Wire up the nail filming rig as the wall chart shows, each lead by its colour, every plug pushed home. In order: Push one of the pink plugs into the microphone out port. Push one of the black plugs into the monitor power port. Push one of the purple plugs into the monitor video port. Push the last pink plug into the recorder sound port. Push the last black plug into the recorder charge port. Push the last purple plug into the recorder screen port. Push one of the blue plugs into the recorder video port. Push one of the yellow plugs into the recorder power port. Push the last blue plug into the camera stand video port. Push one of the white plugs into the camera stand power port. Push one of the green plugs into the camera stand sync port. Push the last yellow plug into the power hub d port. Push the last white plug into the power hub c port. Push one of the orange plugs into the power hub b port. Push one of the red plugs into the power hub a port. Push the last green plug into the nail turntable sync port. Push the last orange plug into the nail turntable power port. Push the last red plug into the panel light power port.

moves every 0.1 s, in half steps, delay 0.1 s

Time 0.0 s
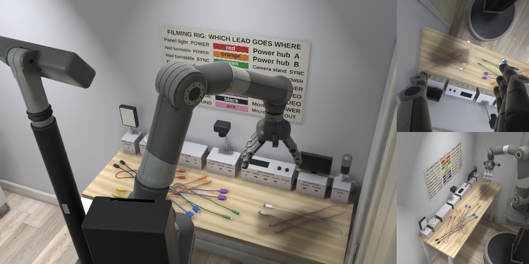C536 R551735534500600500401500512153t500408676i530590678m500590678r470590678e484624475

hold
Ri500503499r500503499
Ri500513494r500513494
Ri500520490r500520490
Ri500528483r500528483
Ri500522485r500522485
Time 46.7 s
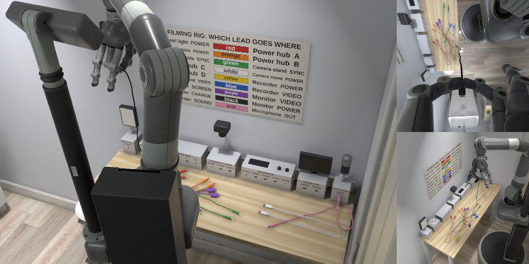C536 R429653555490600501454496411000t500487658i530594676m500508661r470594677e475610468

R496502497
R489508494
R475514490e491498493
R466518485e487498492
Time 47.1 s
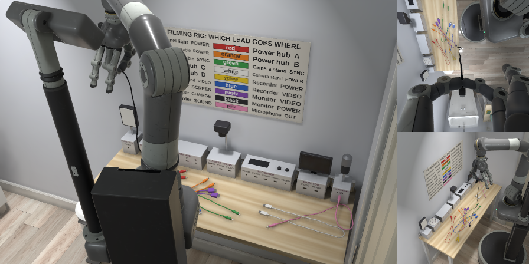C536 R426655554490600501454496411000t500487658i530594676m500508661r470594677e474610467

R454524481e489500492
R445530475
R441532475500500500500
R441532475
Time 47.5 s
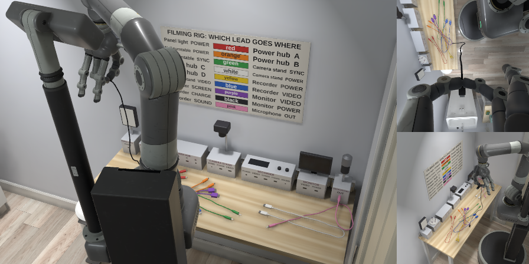C536 R415661549491600501454497411000t500487658i530594676m500508661r470594677e473610466

R451528478
R462522484
R476514488
R485508494
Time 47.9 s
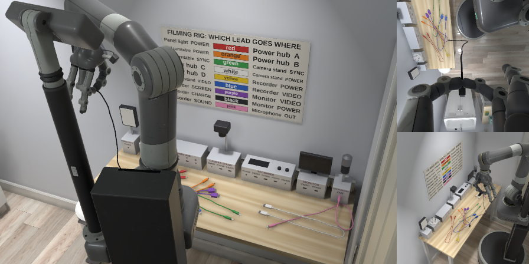C536 R406666545491600501454497411000t500487658i530594676m500508661r470594677e471610467

R492504497
hold
hold
hold
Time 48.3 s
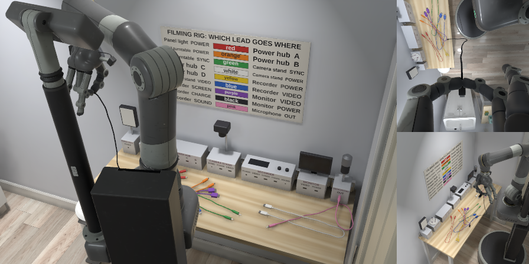C536 R405667545491600501454496411000t500487658i530594676m500508661r470594677e471609467

hold
hold
hold
hold
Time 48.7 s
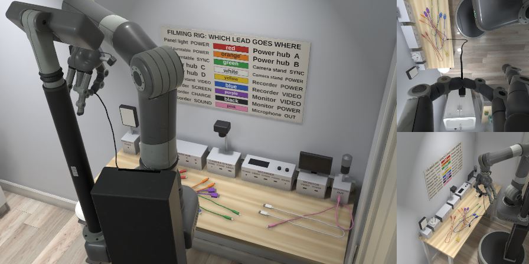C536 R405667545490600501454496411000t500487658i530594676m500508661r470594677e471610467

hold
hold
hold
R498498500
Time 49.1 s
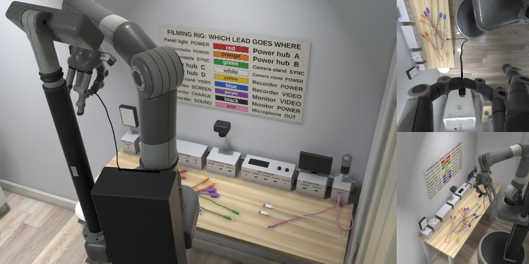C536 R405667545490600501454496411000t500487658i530594676m500508661r470594677e471610467

R496496499
R494492497
R488486496
R483478495
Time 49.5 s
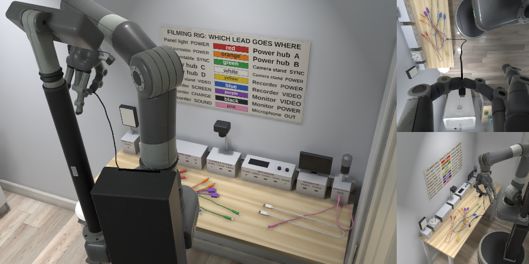C536 R403665545490600501454496411000t500487658i530594676m500508661r470594677e471609467

R477472492
R473468492
R471466491
R471464491
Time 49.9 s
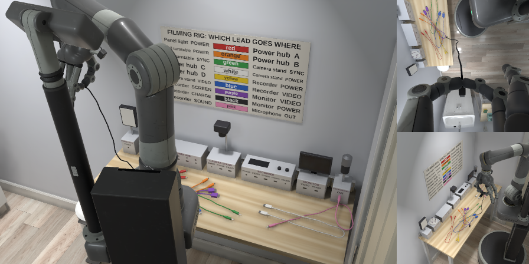C536 R398659543491600501454497411000t500487658i530594676m500508661r470594677e469609469

R471464491
R473466492
R477472492
R481476493
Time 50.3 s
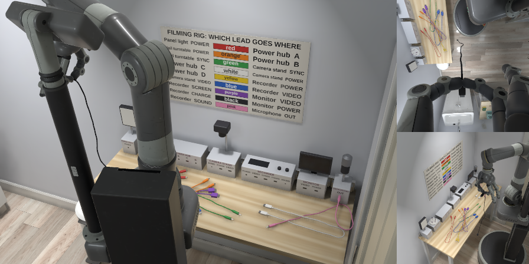C536 R392651541491600501454497411000t500487658i530594676m500508661r470594677e465608473

R486484496
R492490499
hold
hold
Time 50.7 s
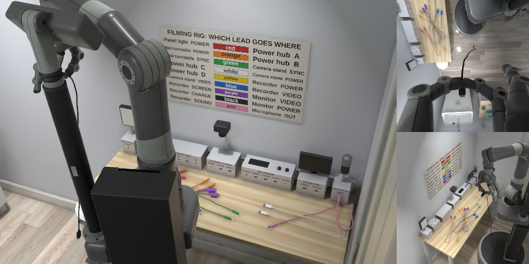C536 R389648541491600501454497411000t500487658i530594676m500508661r470594677e464608474

R500498498
hold
R500500500
hold
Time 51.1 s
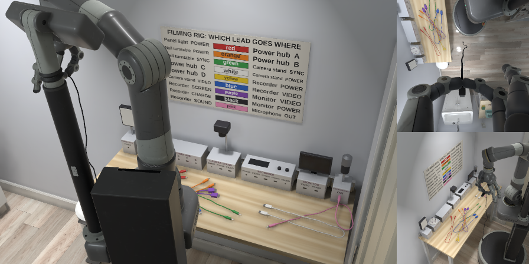C536 R389648540490600501454496411000t500487658i530594676m500508661r470594677e464608474

hold
hold
hold
hold
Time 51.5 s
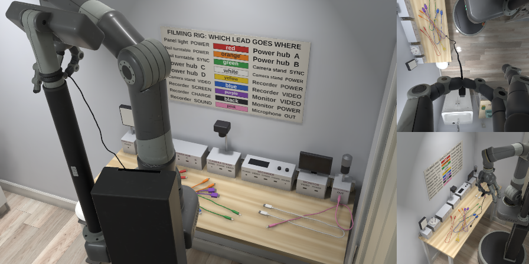C536 R389648541490600501454496411000t500487658i530594676m500508661r470594677e464608474

hold
hold
hold
hold
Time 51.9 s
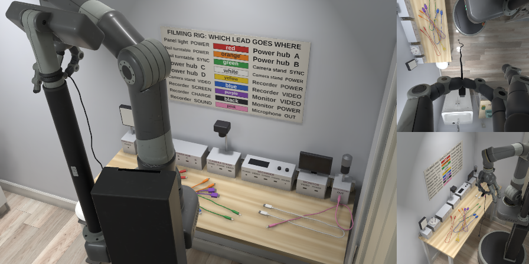C536 R389648541490600501454496411000t500487658i530594676m500508661r470594677e464608474

hold
hold
hold
hold
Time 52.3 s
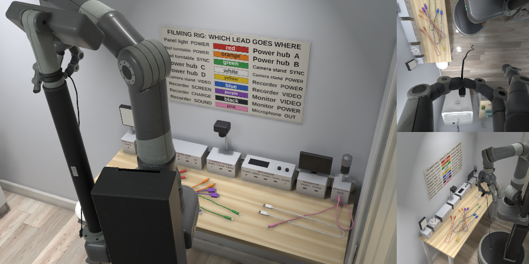C536 R389648541490600501454496411000t500487658i530594676m500508661r470594677e464608474

hold
hold
hold
hold
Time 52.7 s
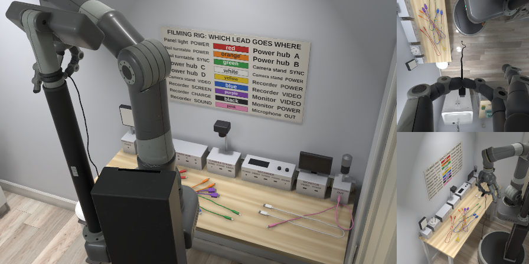C536 R389648541490600501454496411000t500487658i530594676m500508661r470594677e464608474

hold
hold
hold
hold
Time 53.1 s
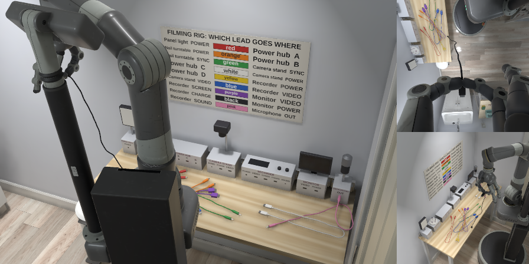C536 R389648541490600501454496411000t500487658i530594676m500508661r470594677e464608474

hold
hold
hold
hold
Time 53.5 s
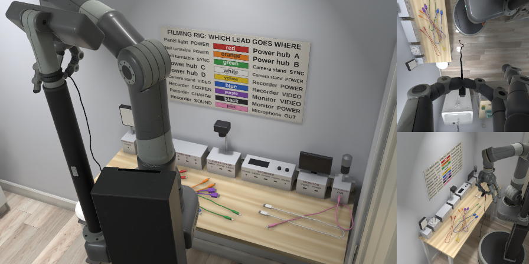C536 R389648541490600501454496411000t500487658i530594676m500508661r470594677e464608474

hold
hold
hold
hold
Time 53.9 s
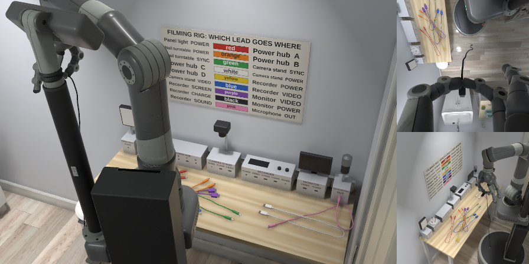C536 R389648541490600501454496411000t500487658i530594676m500508661r470594677e464608474

hold
hold
hold
hold
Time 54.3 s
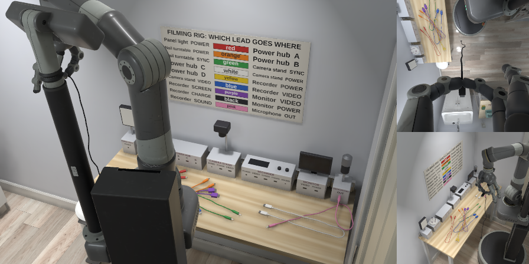C536 R389648541490600501454496411000t500487658i530594676m500508661r470594677e464608474

hold
hold
hold
hold
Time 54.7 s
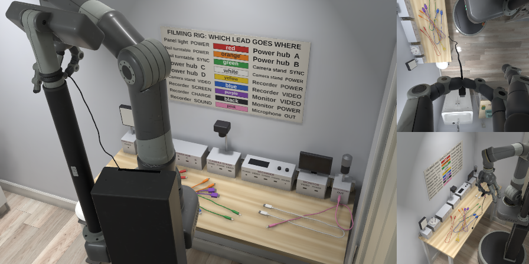C536 R389648541490600501454496411000t500487658i530594676m500508661r470594677e464608474

hold
hold
hold
hold
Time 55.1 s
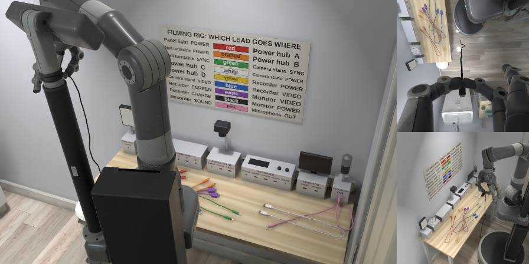C536 R389648541490600501454496411000t500487658i530594676m500508661r470594677e464608474

hold
hold
hold
hold
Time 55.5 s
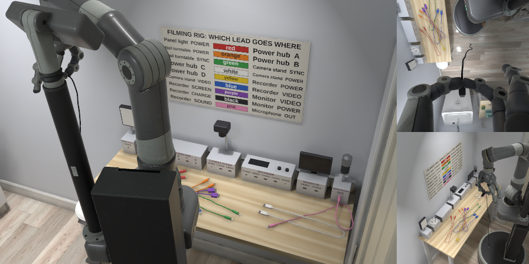C536 R389648541490600501454496411000t500487658i530594676m500508661r470594677e464608474

hold
hold
hold
hold
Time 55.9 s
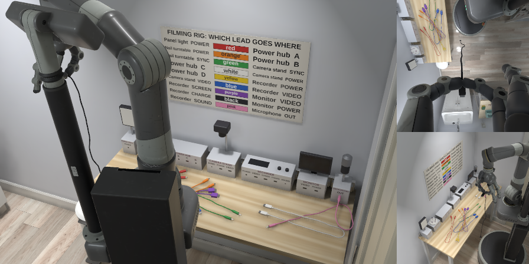C536 R389648541490600501454496411000t500487658i530594676m500508661r470594677e464608474

hold
hold
hold
hold
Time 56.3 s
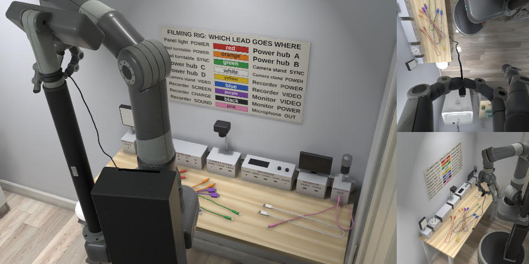C536 R389648541490600501454496411000t500487658i530594676m500508661r470594677e464608474

hold
hold
hold
hold
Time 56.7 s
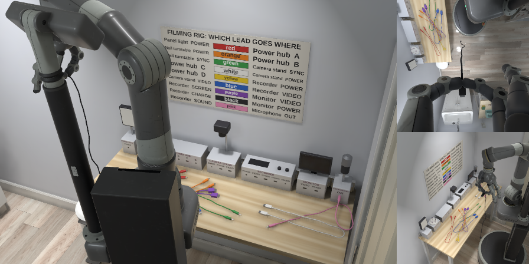C536 R389648541490600501454496411000t500487658i530594676m500508661r470594677e464608474

Rm500485490
hold
hold
hold
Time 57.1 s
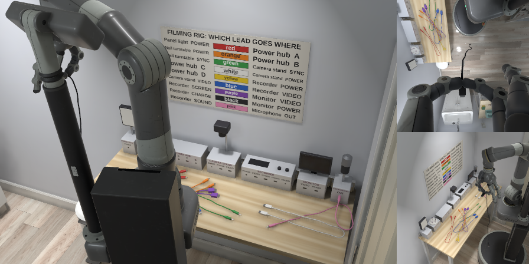C536 R389648541490600501454496411000t500487658i530594676m500508661r470594677e464608474

hold
hold
hold
hold
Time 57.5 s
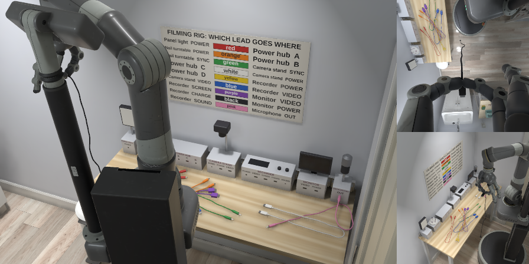C536 R389648541490600501454496411000t500487658i530594676m500508661r470594677e464608474

hold
hold
hold
hold
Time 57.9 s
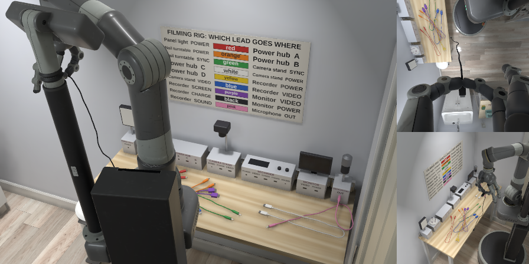C536 R389648541490600501454496411000t500487658i530594676m500508661r470594677e464608474

hold
hold
hold
hold
